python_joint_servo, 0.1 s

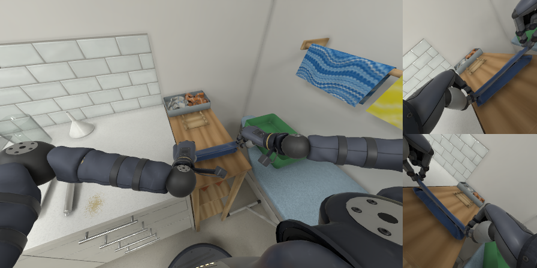R joints 60 97 -87 136 11 -25 73, 436 -312 981, 36 11 -93, 89 26 38, 0, tips 15 41 125, 17 52 126, 6 45 63, -10 43 56, -22 42 51. L joints 84 7 -106 120 18 -91 104, 445 -101 982, 36 -11 -93, -89 27 -37, 0, tips 16 -40 124, 17 -53 126, 7 -45 63, -10 -43 56, -22 -42 51. Torso joints 728. Base. Head -20 46. Camera 126 -28 1441, 66 -24 -72, -34 -94 0
right.servo_j([1.043, 1.695, -1.520, 2.375, 0.185, -0.438, 1.280])
right.gripper.move(0.000)
right.move_thumb(0.015, 0.041, 0.125)
right.move_index(0.017, 0.052, 0.126)
right.move_middle(0.006, 0.045, 0.063)
right.move_ring(-0.010, 0.043, 0.056)
right.move_little(-0.022, 0.042, 0.051)
left.servo_j([1.465, 0.127, -1.848, 2.093, 0.316, -1.580, 1.811])
left.gripper.move(0.000)
left.move_thumb(0.016, -0.040, 0.124)
left.move_index(0.017, -0.053, 0.126)
left.move_middle(0.007, -0.045, 0.063)
left.move_ring(-0.010, -0.043, 0.056)
left.move_little(-0.022, -0.042, 0.051)
torso.move(0.728)
base.move(0.000, 0.000, 0.000)
head.move(-0.350, 0.797)

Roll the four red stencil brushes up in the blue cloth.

right.servo_j([1.057, 1.704, -1.597, 2.387, 0.004, -0.433, 1.417])
right.move_thumb(0.020, 0.076, 0.105)
right.move_index(0.024, 0.016, 0.104)
right.move_little(-0.021, 0.041, 0.051)
left.servo_j([1.443, 0.113, -1.876, 2.107, 0.272, -1.613, 1.833])
left.move_thumb(0.020, -0.074, 0.106)
left.move_index(0.024, -0.016, 0.104)
left.move_middle(0.007, -0.044, 0.063)
left.move_ring(-0.010, -0.044, 0.056)
left.move_little(-0.021, -0.041, 0.052)
